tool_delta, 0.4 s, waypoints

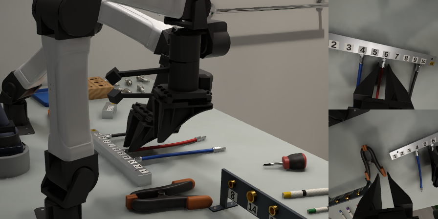R -3 358 983, -2 100 -1, -30 0 95, 21. L -70 448 1156, -30 95 -3, -49 -13 86, 22. Camera 1278, 1 30 95, 100 -2 0

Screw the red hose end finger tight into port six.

R500500500500501499501 L502500487501500501500
